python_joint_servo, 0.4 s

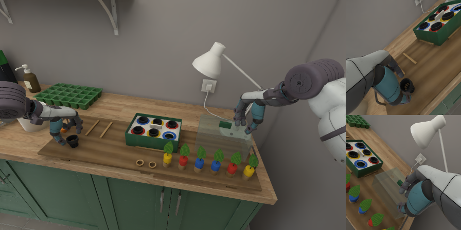R joints 118 78 -63 110 89 -77 14, 672 -413 1144, -1 0 -100, 94 34 -1, 25, tips 21 35 153, 34 81 154, 9 81 154. L joints 138 73 -104 131 66 -62 50, 630 250 1004, 3 0 -100, -96 27 -3, 32, tips 21 -22 153, 22 -94 154, 9 -55 93. Torso joints 384. Base. Camera 171 -193 1488, 82 6 -56, 13 -99 8
right.servo_j([2.051, 1.354, -1.096, 1.926, 1.562, -1.342, 0.241])
right.gripper.move(0.025)
right.move_thumb(0.021, 0.035, 0.153)
right.move_index(0.034, 0.081, 0.154)
right.move_middle(0.009, 0.081, 0.154)
left.servo_j([2.411, 1.267, -1.810, 2.292, 1.158, -1.074, 0.878])
left.gripper.move(0.032)
left.move_thumb(0.021, -0.022, 0.153)
left.move_index(0.022, -0.094, 0.154)
left.move_middle(0.009, -0.055, 0.093)
torso.move(0.384)
base.move(0.000, 0.000, 0.000)

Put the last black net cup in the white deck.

right.servo_j([2.054, 1.353, -1.094, 1.925, 1.563, -1.345, 0.241])
left.servo_j([2.400, 1.267, -1.814, 2.295, 1.139, -1.064, 0.888])
left.gripper.move(0.021)
left.move_thumb(0.021, -0.030, 0.153)
left.move_index(0.022, -0.087, 0.155)
torso.move(0.382)
